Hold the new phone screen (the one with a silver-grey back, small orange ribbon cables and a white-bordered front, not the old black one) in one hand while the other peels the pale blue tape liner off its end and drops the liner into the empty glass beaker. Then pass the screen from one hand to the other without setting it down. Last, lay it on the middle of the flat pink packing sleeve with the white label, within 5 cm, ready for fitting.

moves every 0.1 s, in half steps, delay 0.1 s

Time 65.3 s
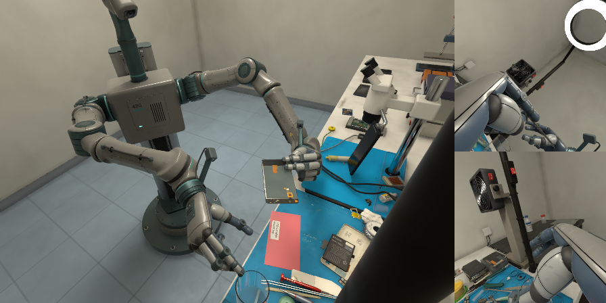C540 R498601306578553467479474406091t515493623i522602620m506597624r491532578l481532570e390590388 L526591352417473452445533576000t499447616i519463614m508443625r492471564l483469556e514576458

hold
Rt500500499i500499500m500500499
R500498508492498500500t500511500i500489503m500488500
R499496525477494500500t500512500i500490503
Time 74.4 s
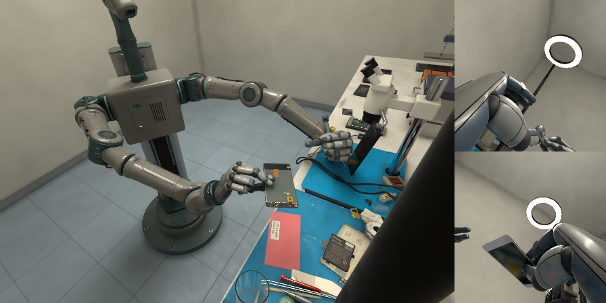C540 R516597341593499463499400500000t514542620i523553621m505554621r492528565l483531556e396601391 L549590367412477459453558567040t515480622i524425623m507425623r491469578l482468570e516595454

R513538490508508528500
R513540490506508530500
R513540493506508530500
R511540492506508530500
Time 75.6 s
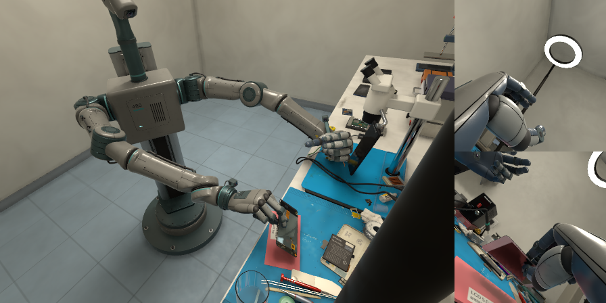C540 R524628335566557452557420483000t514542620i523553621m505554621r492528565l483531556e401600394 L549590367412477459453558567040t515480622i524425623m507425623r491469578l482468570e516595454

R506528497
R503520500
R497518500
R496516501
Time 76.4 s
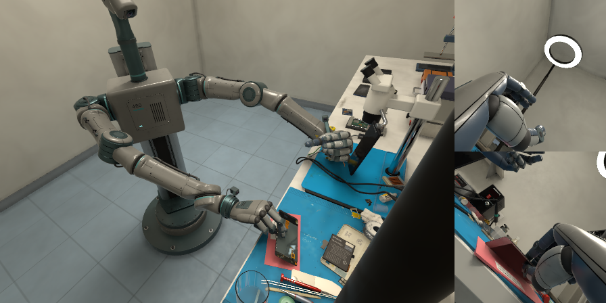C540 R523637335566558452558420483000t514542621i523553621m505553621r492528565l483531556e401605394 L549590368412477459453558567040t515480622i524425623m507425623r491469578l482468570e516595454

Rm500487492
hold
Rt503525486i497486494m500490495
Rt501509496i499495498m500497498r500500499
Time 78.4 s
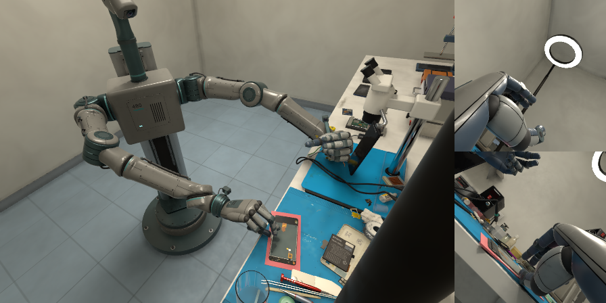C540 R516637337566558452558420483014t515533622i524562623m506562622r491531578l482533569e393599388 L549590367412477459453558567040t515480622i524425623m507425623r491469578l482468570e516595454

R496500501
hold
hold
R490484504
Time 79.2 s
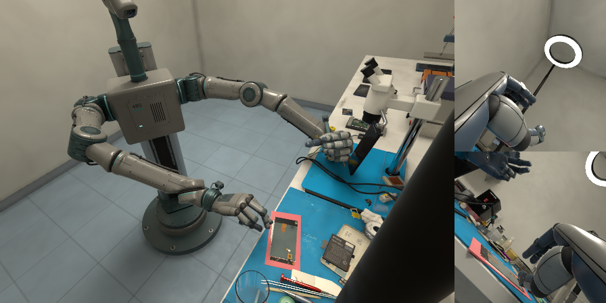C540 R509630339566558452558420482033t515524622i524572624m507572622r491531578l481532570e384589385 L549590367412477459453558567040t515480622i524425623m507425623r491469578l482468570e516595454

R446448516i500503499e438452490
R443448516e435452496
R447450514
R470470509
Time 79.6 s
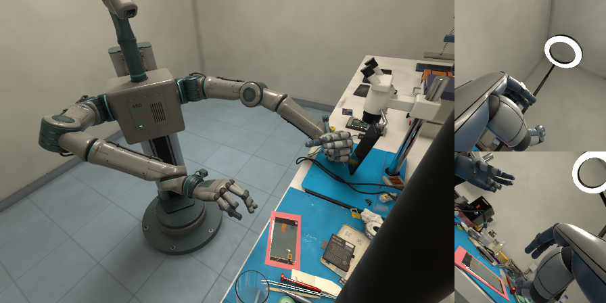C540 R499620342566558452557420482044t515518622i524577623m507577622r491531578l481532570e373580384 L549590367412477459453558567040t515480622i524425623m507425623r491469578l482468570e516595454

R490492504
hold
R501500499
hold
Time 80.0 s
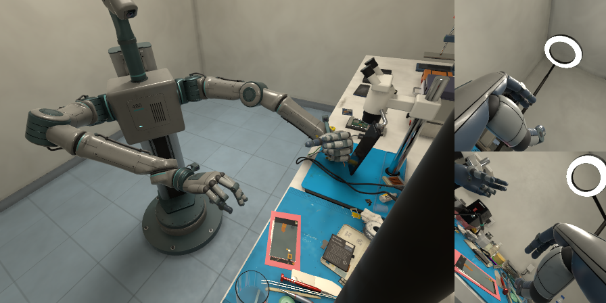C540 R494616343566558452558420482044t515518622i524577623m507577622r491531578l481532570e369576384 L549590367412477459453558567040t515480622i524425623m507425623r491469578l482468570e516595454

hold
hold
hold
hold
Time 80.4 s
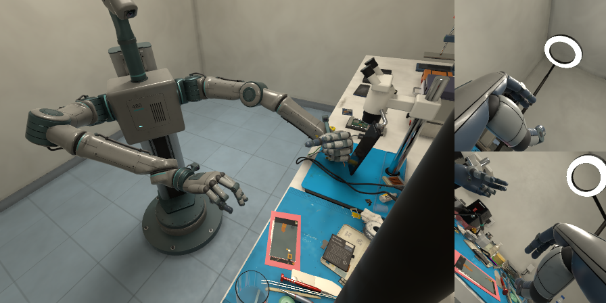C540 R495616343566558452558420482044t515518622i524577623m507577622r491531578l481532570e369576384 L549590367412477459453558567040t515480622i524425623m507425623r491469578l482468570e516595454

hold
hold
hold
hold
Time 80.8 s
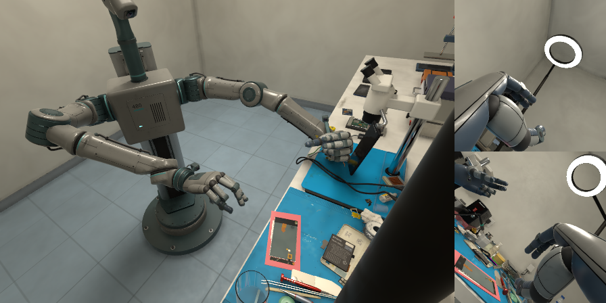C540 R495616343566558452558420482044t515518622i524577623m507577622r491531578l481532570e369576384 L549590367412477459453558567040t515480622i524425623m507425623r491469578l482468570e516595454

done
